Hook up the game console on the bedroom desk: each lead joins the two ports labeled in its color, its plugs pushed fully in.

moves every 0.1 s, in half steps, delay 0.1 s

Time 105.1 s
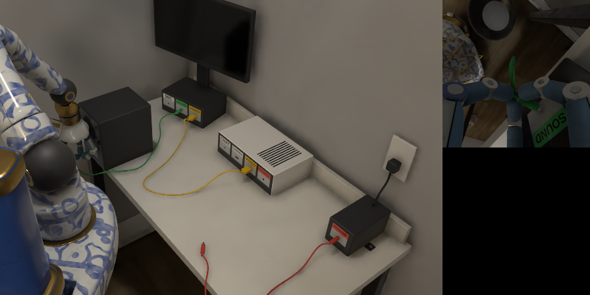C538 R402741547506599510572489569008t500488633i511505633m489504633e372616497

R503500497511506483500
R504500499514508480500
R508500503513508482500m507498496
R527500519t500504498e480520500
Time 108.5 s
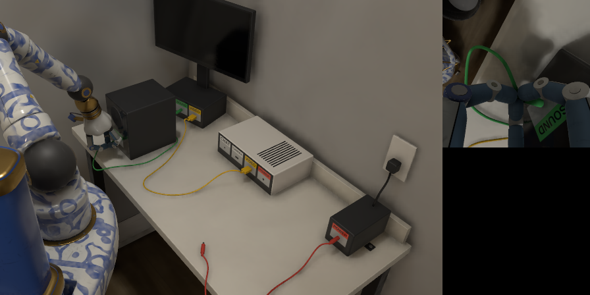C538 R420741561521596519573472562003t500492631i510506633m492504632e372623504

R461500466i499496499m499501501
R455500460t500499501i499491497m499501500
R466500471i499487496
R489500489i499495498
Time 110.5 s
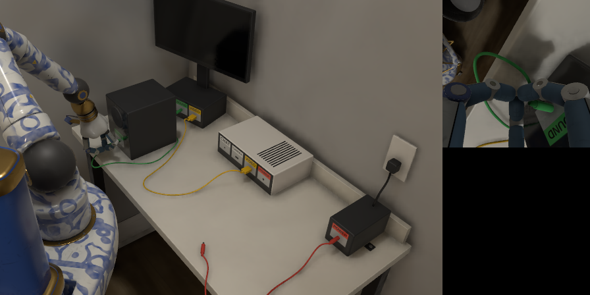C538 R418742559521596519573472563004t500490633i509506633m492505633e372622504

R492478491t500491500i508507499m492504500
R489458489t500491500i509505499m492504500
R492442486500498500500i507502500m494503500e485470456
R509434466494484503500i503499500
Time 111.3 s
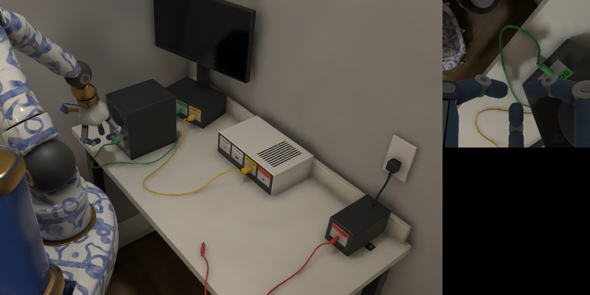C538 R423723548513598516560479578023t500481633i517510633m483510633e382604491

R608452444487446513500e605460487
R612466443491454511500e591476495
R612480437494460511500e581488502
R614490433496468510500
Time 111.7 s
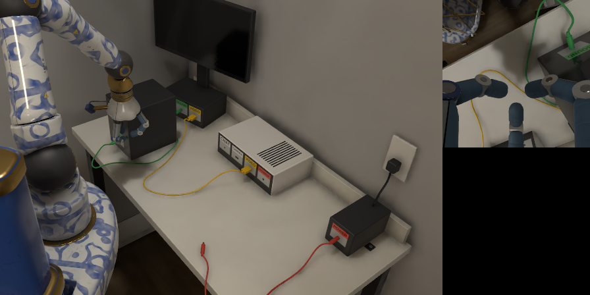C538 R444712536498599510527490596023t500481633i517510633m483510633e405593487

R609498432496474507500
R605506427497482503500
R601514423499488501500
R600518419499494501500
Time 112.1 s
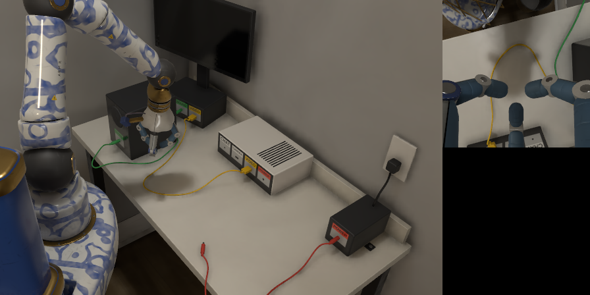C538 R467712520491599507508494600023t500481633i517510633m483510633e420594488

R594522416e565520520
R588526413e569522516
R584528409e573524509
R580530404e578526499
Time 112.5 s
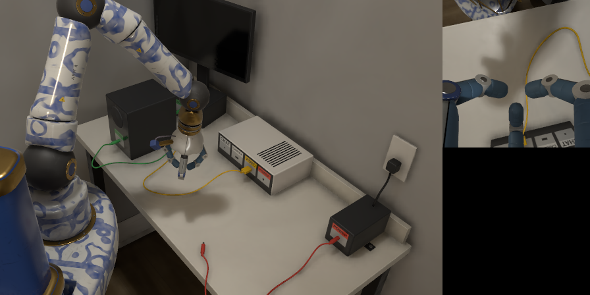C538 R487716502489599506505495600023t500481633i517510633m483510633e436598492

R571532402e579528492
R560532399501500499500e576526484
R546532399e569524476
R528526408e554516475
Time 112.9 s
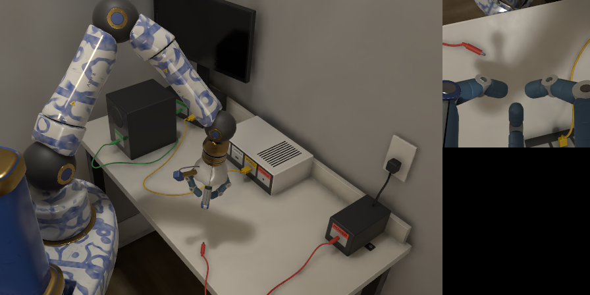C538 R502723480489599506505494600023t500481633i517510633m483510633e453604490

R510520422
R499514442
R493508459
R493502479499500499500
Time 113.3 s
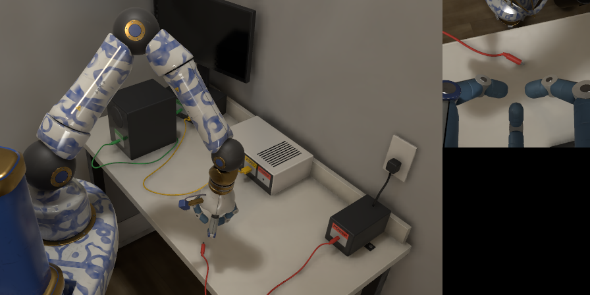C538 R506728463489599507505494600023t500481633i517510633m483510633e463606484

hold
hold
hold
R499516499
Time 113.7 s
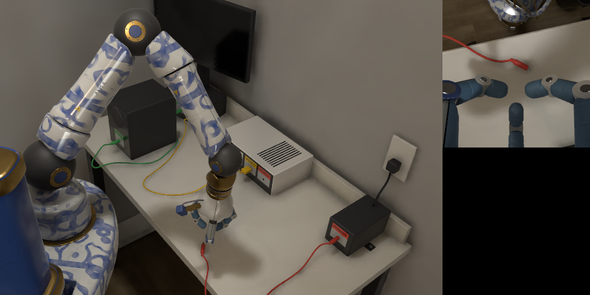C538 R505728460490599506505494600023t500481633i517510633m483510633e463606483

R496534496
R494548491500502500500
R492556491
R489562491e537534500
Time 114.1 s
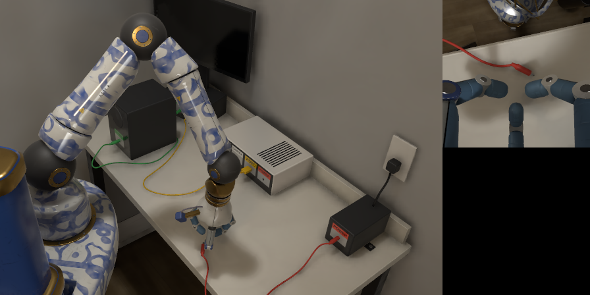C538 R504735460490599506505495600023t500481633i517510633m483510633e467609483

R489560494
R489550497
R490538499
R493524499
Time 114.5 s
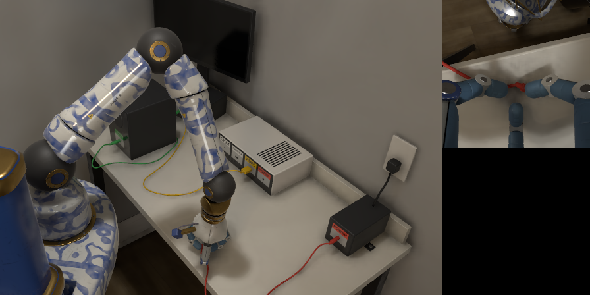C538 R502747458489599506506495600023t500481633i517510633m483510633e475616482

R494514500
hold
R499504501
hold
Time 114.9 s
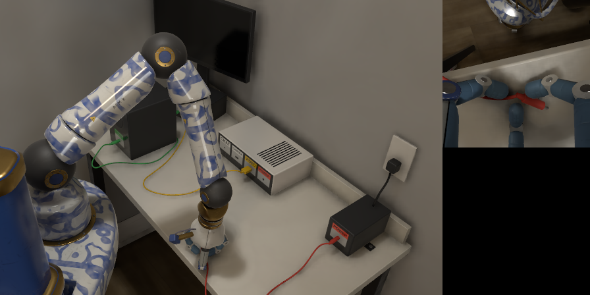C538 R501750458490599506506495600022t500481632i517510633m484509632e477618481

Rt500499501
Rt500502501i498498500m501499501
R500502503t500504501i496497500m503498501
hold
R500502503t500504501i495498500m504498501
Rt500503501i495498500m504498501
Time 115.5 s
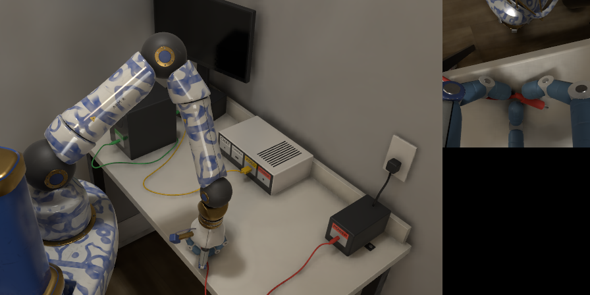C538 R501750458490599506506495600015t500485632i514507633m486508632e477618481

R500500503t500504501i495498500m504498501
Rt500502500i499500499m500500501
Rt500502498i496498497m504498498
Rt500504497i492496495m507497496
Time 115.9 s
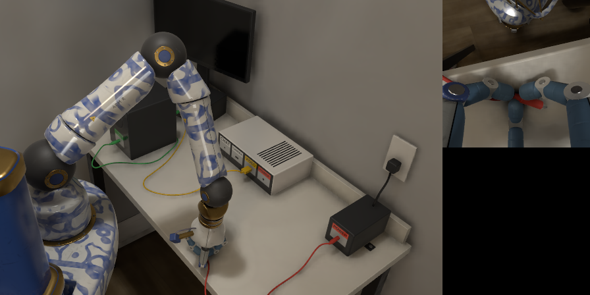C538 R501750458490599506506495600009t500488633i511506633m488506633e476617482

Rt500505497i491495495m509496495
Ri491496495
hold
Rt500501500i496500499m505498498
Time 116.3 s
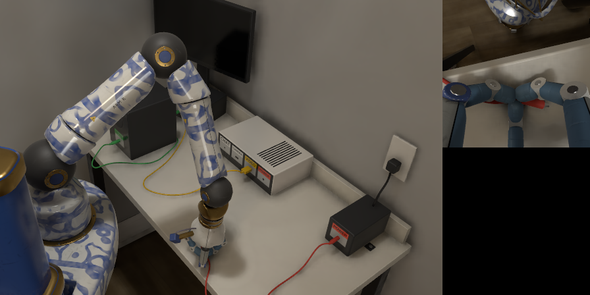C538 R501750459490599506506495600003t500491631i508502631m490505632e477618482

Ri496500498
hold
R500500503i497500499m504499498
R508492517500502500500
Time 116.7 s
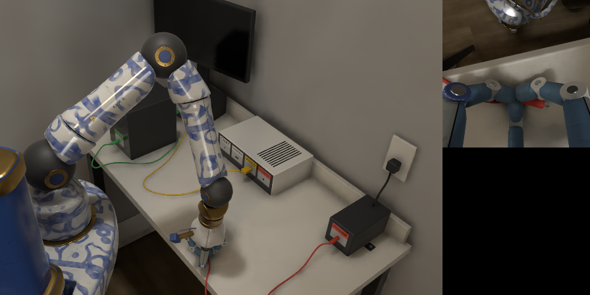C538 R501750459490599506506495600003t500491631i508502632m490505632e477618482

R520480537500506500500i497501499
R529472558501518501500
R538468572504530501500
R543466587506540503500
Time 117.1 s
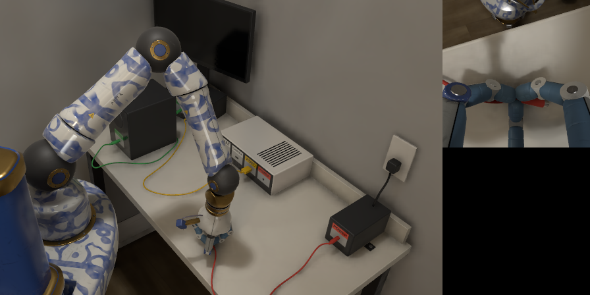C538 R506746468490599508515494599003t500491631i509503632m490505633e473617486

R547466597507546504500e476508541
R549468601507548504500m504498498e480514539
R550472602508550506500i496500498e487516532
R550474599510550507500i495500498m505497497e494520525
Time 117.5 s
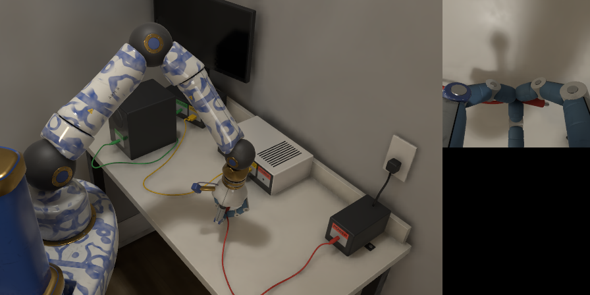C538 R516739489491598515547490588003t500491631i509503632m490505633e468618494

R547478594510546507500t500502499e500524523
R542482582507540507500
R535486567507534507500
R528488548507526504500t500501499m505498497
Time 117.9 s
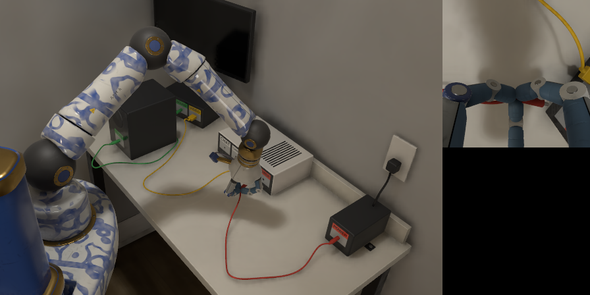C538 R526734508492597523573490568003t500492632i508503632m490505633e467623500

R520490531504518501500i496500498
R510494516t500501500m504498498
hold
hold
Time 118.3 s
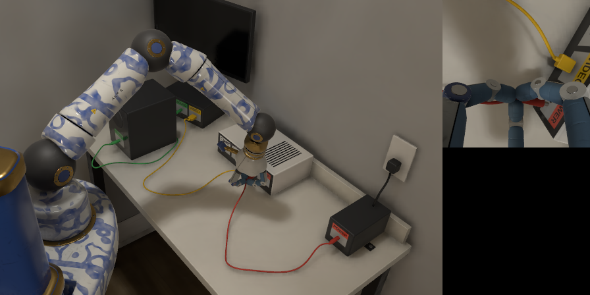C538 R529733514493596526580489559003t500491632i508503632m490505633e468625501

Ri497500499
R500502500501502501500t500500499i497501499m503499498
R506516506501508504500t500499500m503499499
R511532511499514507500i498501499
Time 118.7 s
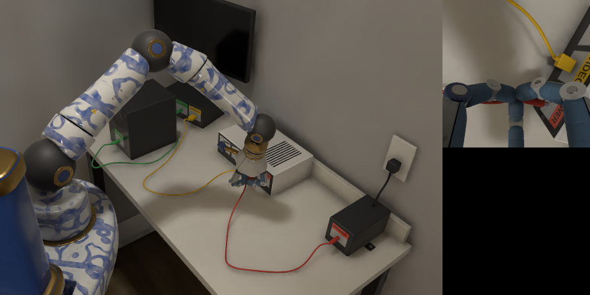C538 R530733514493596527581489558003t500491632i509503633m490505633e468625501

R517538517499518507500
R518534519499518507500t500500501i499502500m502499499
R517520514
R513506510i499503500
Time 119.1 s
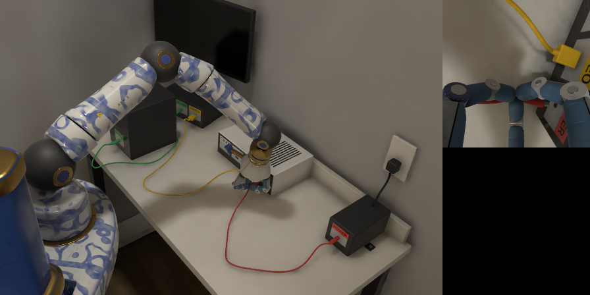C538 R533741518491596527588495548004t500491632i509503633m491505633e472633503

hold
Ri498502499m502499498
Ri498502499
Rm503498498
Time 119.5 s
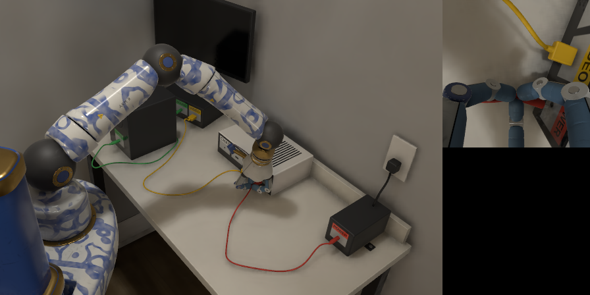C538 R534741519491596527588495548005t500491633i509505633m490506633e473635503

hold
R501500501i497502499
R503500503499502499500m504498498
hold
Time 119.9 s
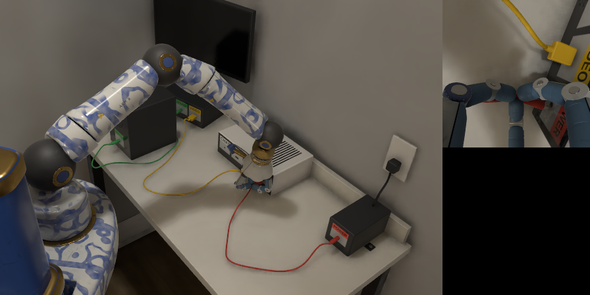C538 R534741519491596527588494548005t500491633i509505633m490506633e473635503

Rm504497497
Rt500499500
hold
Ri496501498m505498497
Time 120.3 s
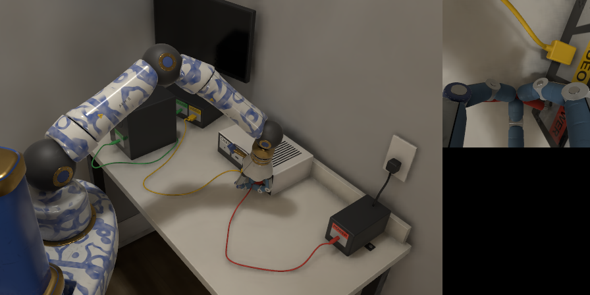C538 R535741519492596527588494547005t500490633i509505633m490505633e473635503

Rm505498497
hold
hold
Rm506498496
hold
Ri495500498
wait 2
R499500499500492500500m507498496
R499500496501484499500t500501500
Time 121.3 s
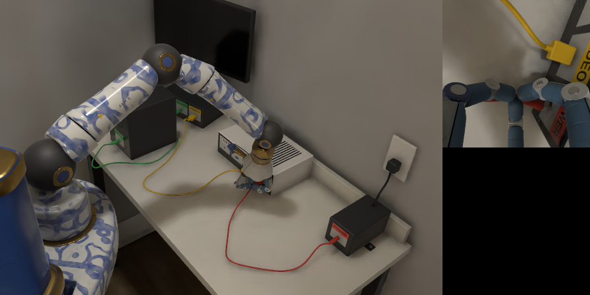C538 R535741519492596527588494547004t500490633i509505633m491505633e473635503

R499498496501480499500
R499498496501478499500i495500497m507498495
R500500500501482499500
R501500501501488499500
